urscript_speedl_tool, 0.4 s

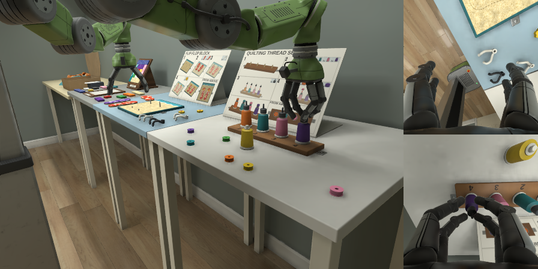R 266 192 711, 3 100 2, -59 0 80, 16, tips 19 -17 146, 18 14 146, -18 13 145, -18 -14 146. L -310 161 1097, 0 100 0, 99 0 14, 126, tips 18 74 147, 18 -74 147, -18 -74 147, -18 74 147. Base. Camera 297, -2 32 95, 100 5 0

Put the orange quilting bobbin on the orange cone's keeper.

speedl(in_tool([0.083, 0.029, -0.006, 0.00, 0.01, 0.00]), a=5) # right
rq_move(184) # right
set_thumb([0.000, -0.004, 0.000]) # right
set_index([0.000, 0.005, 0.000]) # right
set_middle([0.000, 0.006, 0.001]) # right
set_ring([0.000, -0.006, 0.000]) # right
speedl(in_tool([0.000, 0.001, 0.000, 0.00, 0.00, 0.00]), a=5) # left
rq_move(0) # left
set_thumb([0.000, 0.000, 0.000]) # left
set_index([0.000, 0.000, 0.000]) # left
set_middle([0.000, 0.000, 0.000]) # left
set_ring([0.000, 0.000, 0.000]) # left
set_base([0.000, 0.000, 0.000])
